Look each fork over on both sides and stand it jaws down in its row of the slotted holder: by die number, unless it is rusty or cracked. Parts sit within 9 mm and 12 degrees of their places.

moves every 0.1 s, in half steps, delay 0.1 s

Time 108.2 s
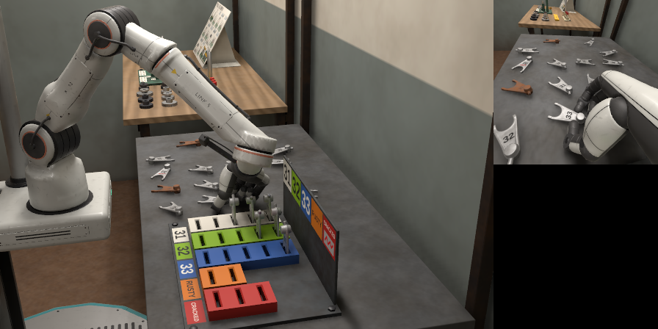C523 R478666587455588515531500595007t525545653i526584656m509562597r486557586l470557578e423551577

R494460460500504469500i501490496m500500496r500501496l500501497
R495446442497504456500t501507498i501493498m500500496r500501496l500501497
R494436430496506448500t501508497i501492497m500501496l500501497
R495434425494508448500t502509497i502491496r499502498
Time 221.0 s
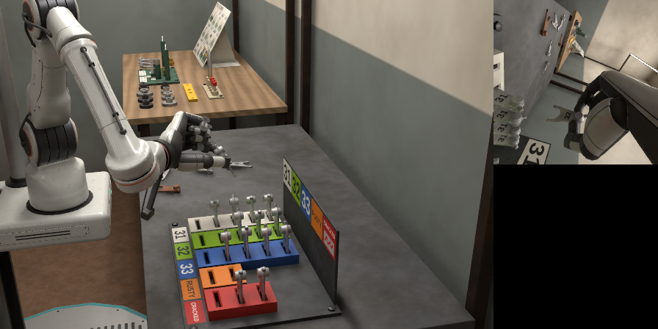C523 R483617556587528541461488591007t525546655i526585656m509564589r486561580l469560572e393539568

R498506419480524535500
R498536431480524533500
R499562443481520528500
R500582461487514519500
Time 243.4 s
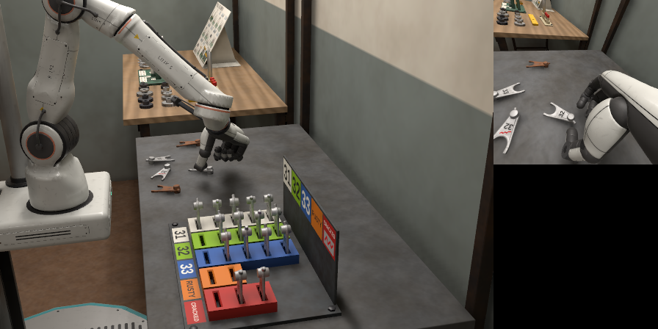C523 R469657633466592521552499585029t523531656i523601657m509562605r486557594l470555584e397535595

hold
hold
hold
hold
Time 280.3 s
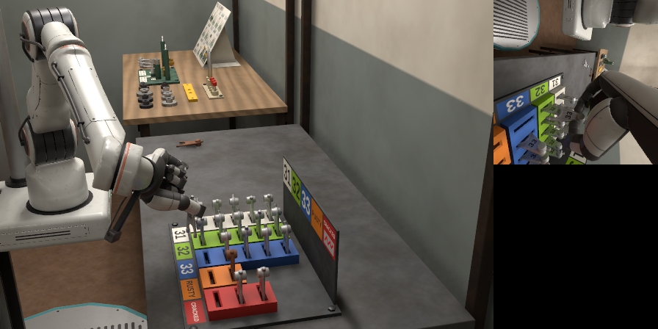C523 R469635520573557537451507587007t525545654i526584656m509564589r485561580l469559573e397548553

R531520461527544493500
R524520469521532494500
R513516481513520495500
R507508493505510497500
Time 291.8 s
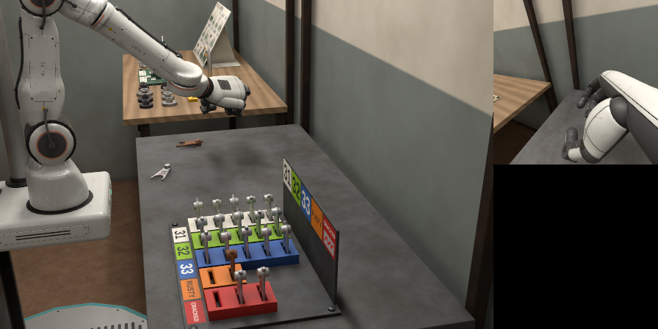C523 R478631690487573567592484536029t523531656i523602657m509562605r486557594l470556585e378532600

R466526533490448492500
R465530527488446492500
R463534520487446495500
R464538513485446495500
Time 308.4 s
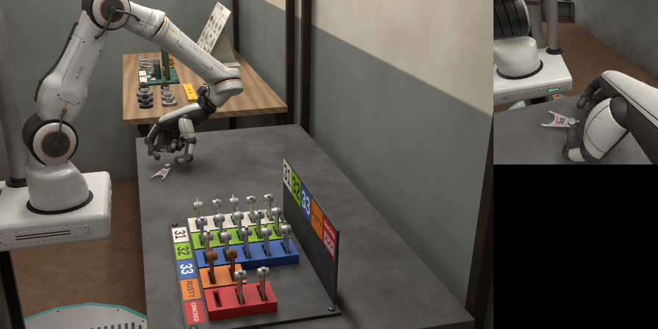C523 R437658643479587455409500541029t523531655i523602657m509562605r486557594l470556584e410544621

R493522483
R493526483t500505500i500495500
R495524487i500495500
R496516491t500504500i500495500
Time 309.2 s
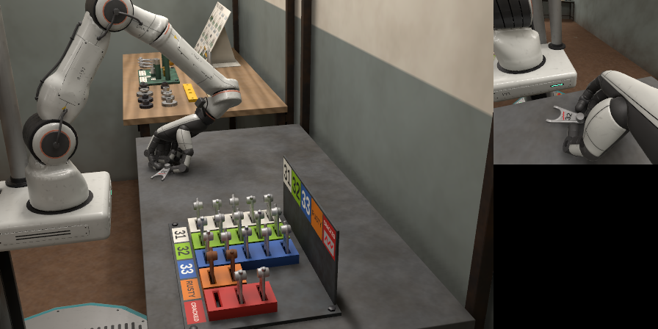C523 R436665639479587455409500541014t524540654i525590657m509562605r486557594l470556584e412545621

Rt500503500i501495500
Rt500504500i501495500
Rt500499500i500499500
Rt500503499i500496498m500500499r500500498l501500499
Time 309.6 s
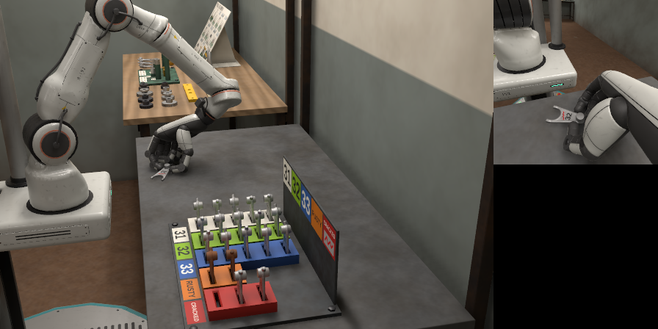C523 R436665639479587455409500541009t525543655i526585657m509562605r486557594l470556584e412545621

Rt500508497i501493496m500500495r500500496l501500496
Rt501510496i502492495r500500496
R500500498t501505498i501496498m500500495r500500496l501501496
Rt500503499i500497499m500500496r500500496l501501496
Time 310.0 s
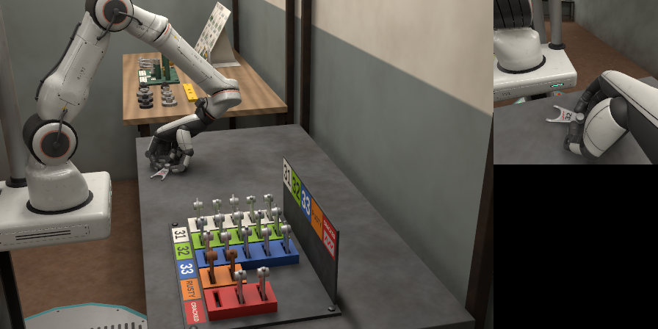C523 R436665639479587455409500541008t525544654i526584656m509562601r486557590l470556581e412545621

Rm500500496r500500496
Rm500500496r500501496l500501497
Rm500500496r500501496l500501497
R499496496t500506498i501494498m500500496r500501496l500501497
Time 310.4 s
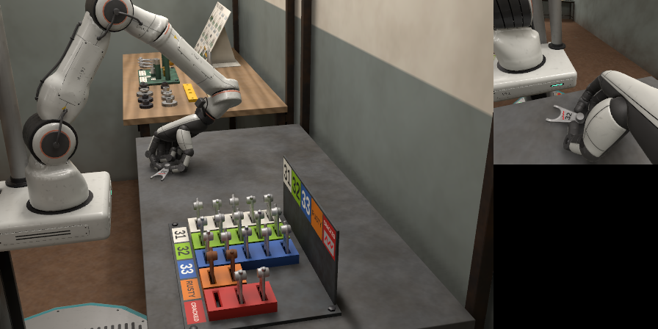C523 R436665639479587455409500541008t525544654i525584656m509562596r486557586l470557577e412545621

R499492496m500500496r500501496l500501497
R499484496
R501476494i501495498m500501497r499502498l500501498
R503470485502500498500
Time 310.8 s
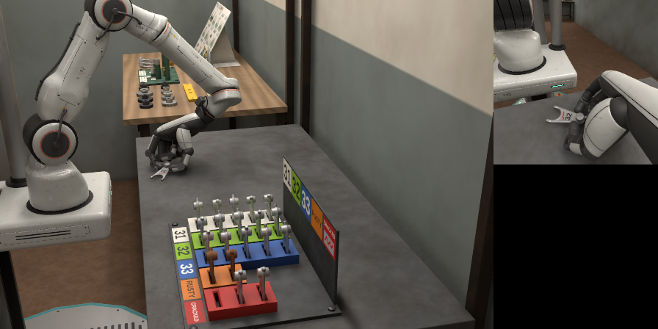C523 R436664639479587455409500541008t524544654i525584656m509562591r486558581l469558573e412544620

R504464477503502495500i501494498m500502499r499502499l500501499
R507454464506502491500t501508497i501493497r500502499
R513446451511504484500t501509497i501492497
R514444436518506476500t501510496i501491496
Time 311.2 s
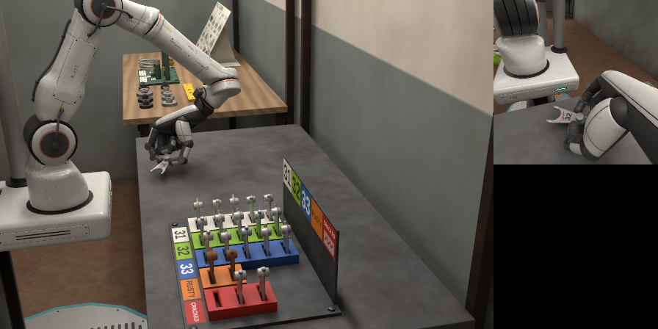C523 R437656634482589457409502542009t524544655i525584657m509564589r486560580l469559572e406540615

R516446425522508469500t501512496i502490495
R518452415526508464500t501512495i502489495
R520456406527508462500
R521458400527508462500
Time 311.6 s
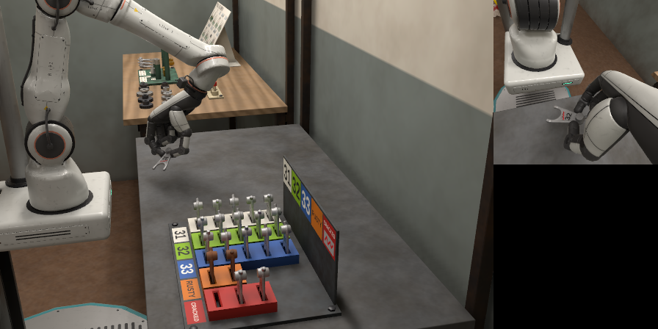C523 R442645620501597474414514549008t524544655i525584657m509564589r486561580l469560572e384532601

R523462400523508463500
R525466401522508465500
R524472405520506467500
R524476404518506468500
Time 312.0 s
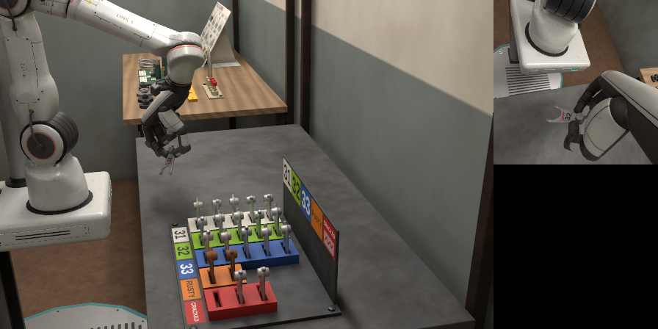C523 R448637599527596494423526559008t524544655i525584657m509564589r486561580l469560572e363532598

R526476403518508470500
R527478401520508469500
R529480398520508467500
R530482394520508467500
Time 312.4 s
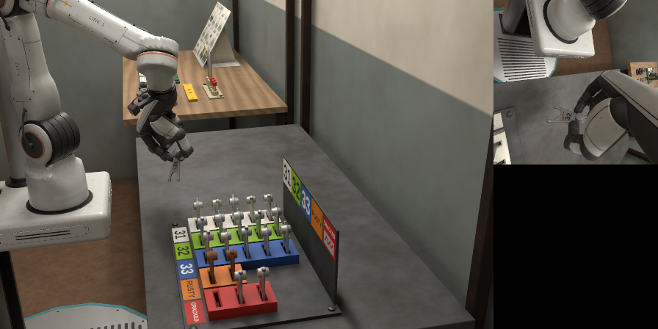C523 R455632579549587508433531568008t524544655i525584657m509564589r486561580l469560572e362532603

R531482390522508467500
R533486387524510465500
R534488383523510463500
R534488385523510463500
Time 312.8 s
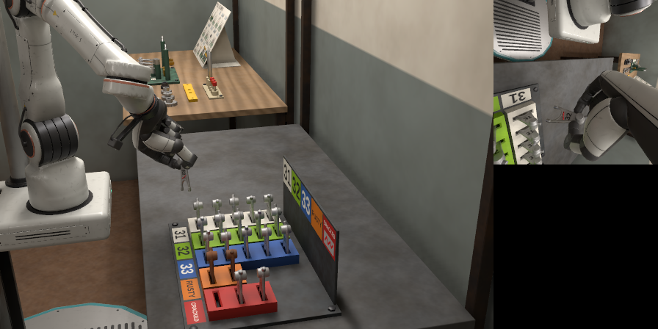C523 R462627556570569519446533578008t525544655i525584657m509564589r486561580l469560572e374531594

R534490385527510462500
R535492387527510460500
R535494391527512460500
R534494393524510465500
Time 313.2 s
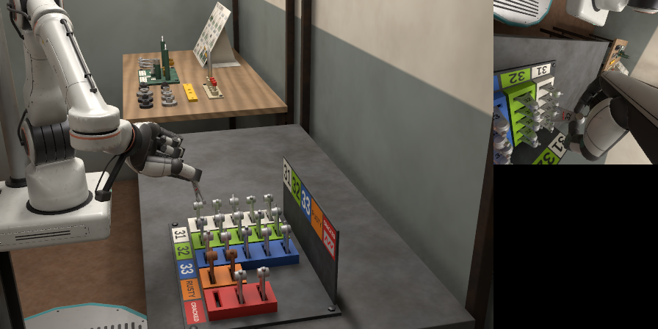C523 R470623532587542526460529587008t525544655i525584657m509564589r486561580l469560572e385537571

R534496395519508472500
R530496416513506481500
R520496449506504491500
R512496477
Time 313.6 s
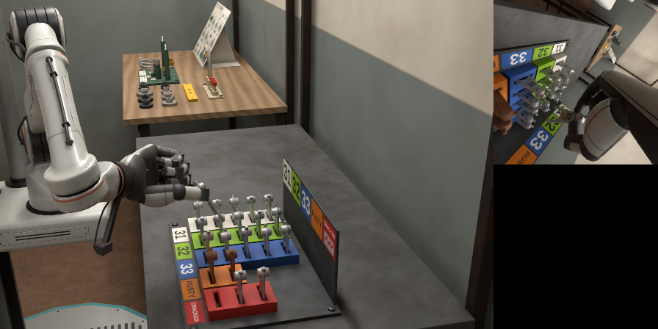C523 R477621510594520526470523593008t525544655i525584657m509564589r486561580l469560572e391548550

R505500493
R502502500500502498500
R500500502
R500498502
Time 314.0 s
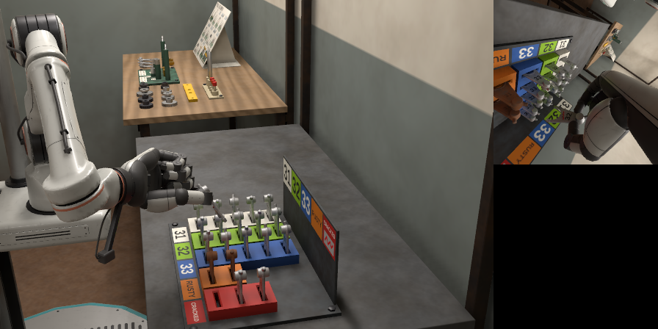C523 R478620507595518525471523593008t525544655i525584657m509564589r486561580l469560572e392550547

R502494491500502502500
R504492477501502506500
R505490456504506518500
R510488439506510529500
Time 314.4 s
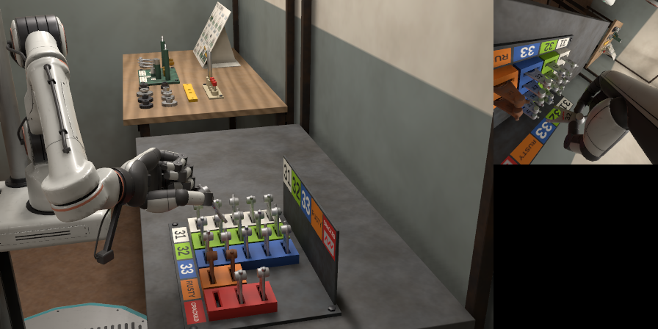C523 R479620504595520524472522593008t525544655i525584657m509564589r486561580l469560572e392551546

R512494426509512535500
R513506424509514535500
R513524424507516535500
R515538432507516535500
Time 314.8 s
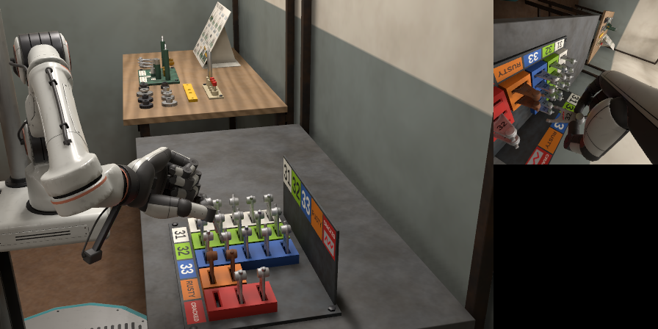C523 R480620488589541519475509596008t525544655i525584657m509564589r486561580l469560572e396559538

R511558445506514529500
R510574459504510522500
R505568476502506512500
R502548491501504504500
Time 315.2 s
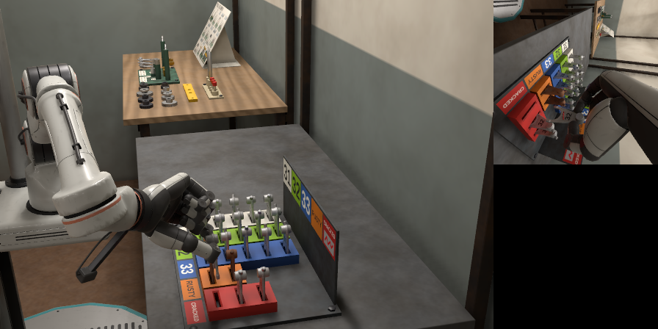C523 R482634475579560515482499598008t525544655i525584657m509564589r486561580l469560572e401574528

R500524500
hold
hold
hold
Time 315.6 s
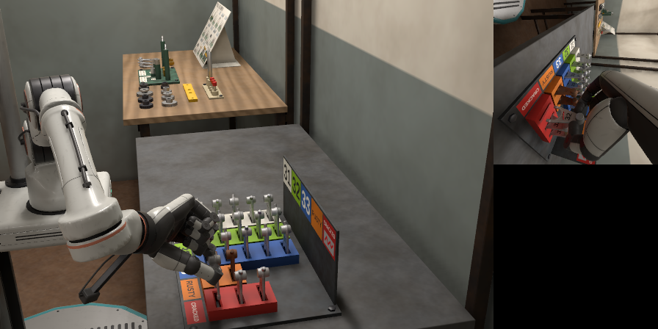C523 R483641474578561514484498599008t525544655i525584657m509564589r486561580l469560572e402577526

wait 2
R498498502
R499498504
R499498504
hold
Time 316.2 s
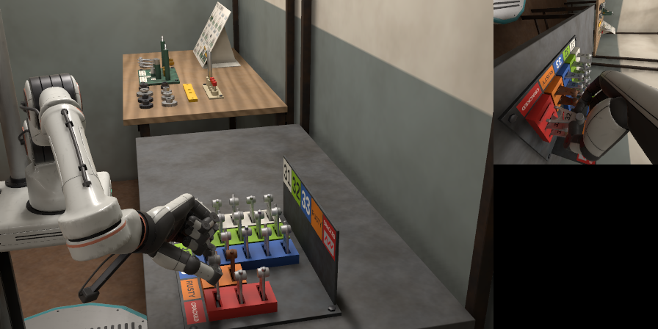C523 R483641474578561514484499599008t525544655i525584657m509564589r486561580l469560572e402576527

hold
R498500502500500502500
R500502498503500504500
R499506496505500503500
R500510498
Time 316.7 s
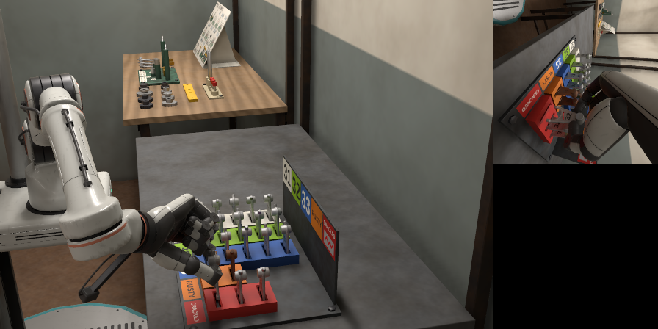C523 R483641474577562514484498599008t525544655i525584657m509564589r486561580l469560572e402577526

R500510502
R500508502
R498510502
R498510502
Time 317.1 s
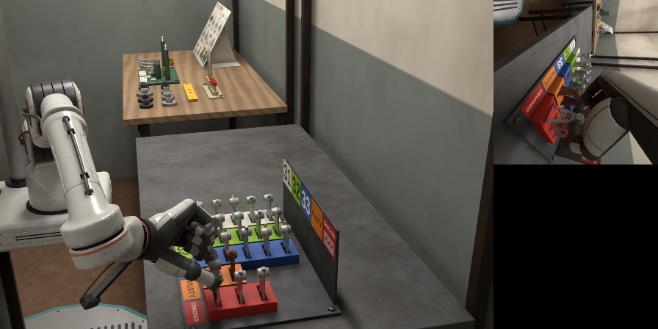C523 R483643474577562515484496599008t525544655i525584657m509564589r486561580l469560572e403579525

R498508502
R498508502
R498510500
R500510500
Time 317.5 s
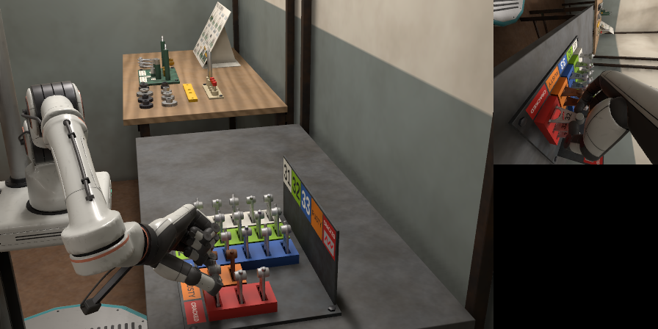C523 R483646474577562515484496599008t525544655i525584657m509564589r486561580l469560572e403580525

R500508502
R498508502
R498508502
hold
